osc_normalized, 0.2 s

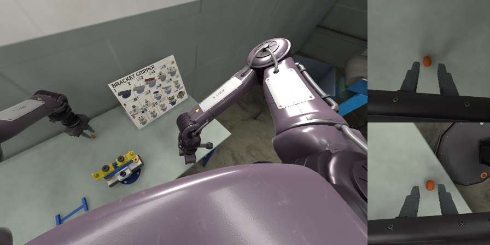R 303 -101 45, 0 0 -100, -98 17 0, 30. L 600 402 44, 0 0 -100, 91 -43 0, 30. Base. Camera 123 -19 678, 52 -16 -84, -30 -96 0

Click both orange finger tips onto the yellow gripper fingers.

[-0.007, 0.011, -0.095, 0.006, -0.001, 0.007, 0.45, -0.007, 0.009, -0.094, 0.000, 0.000, 0.000, 0.46, 0.000, 0.000, 0.000]
